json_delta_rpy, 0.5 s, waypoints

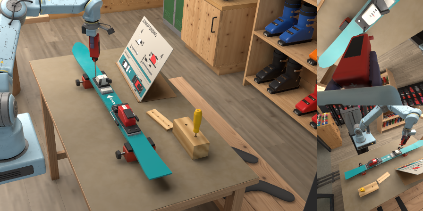R 511 353 264, 0 0 -100, -50 -87 0, 41. Base. Camera 37 -1313 1069, 37 75 -55, 91 -41 5

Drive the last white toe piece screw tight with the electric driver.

{"arm": {"position": {"x": 1.1, "y": 1.0, "z": -9.3}, "rotation": {"roll": -0.6, "pitch": 0.2, "yaw": -0.5}, "grip": 0.44}, "base": {"forward": 0.0, "left": 0.2, "turn_left": 0.0}}
